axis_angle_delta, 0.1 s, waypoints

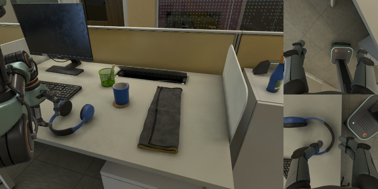R 333 -252 846, 0 -17 -99, -69 71 -12, 40, tips 0 -29 145, 12 28 146, -12 28 146. L 544 238 891, 0 0 -100, 0 -100 0, 126, tips 0 75 145, 12 -74 147, -12 -74 147. Camera -318 -329 1272, 77 -37 -52, -45 -89 -3

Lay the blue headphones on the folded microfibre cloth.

right position: 0.0 0.3 -6.4; rotation: -0.86 0.50 0.00 3.2; gripper: 4.0; thumb: 0.0 0.0 0.0; index: 0.0 0.0 0.0; middle: 0.0 0.1 0.0
left position: 0.0 0.0 0.0; rotation: -0.11 -0.99 -0.03 0.1
